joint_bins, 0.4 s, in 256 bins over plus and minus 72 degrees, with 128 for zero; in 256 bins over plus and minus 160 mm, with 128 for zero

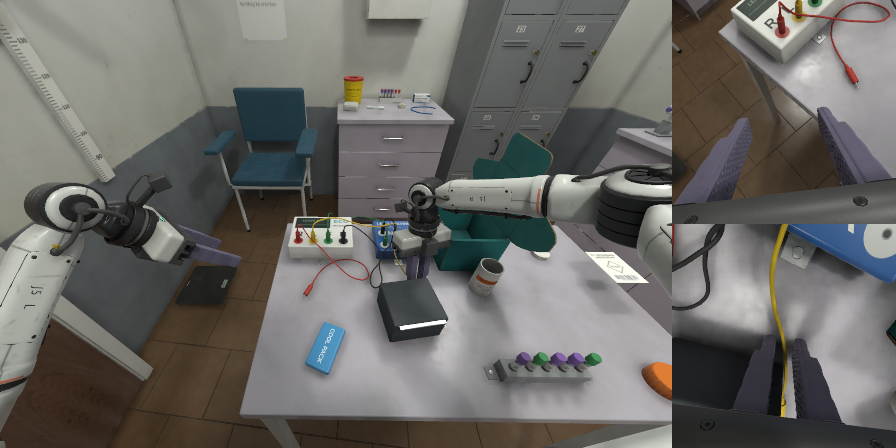R joints 87 45 -112 75 -80 77 26, 477 -331 14, -21 0 -98, 2 -100 0, 18. L joints 44 24 -24 95 -124 92 -20, 576 120 163, 34 -48 -81, -82 -57 0, 70. Torso joints 380. Base. Camera 152 -22 558, 74 -20 -65, -26 -96 0

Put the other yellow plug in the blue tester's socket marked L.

128 128 128 128 128 128 128 0 128 128 128 128 128 128 128 139 128 128 128 128
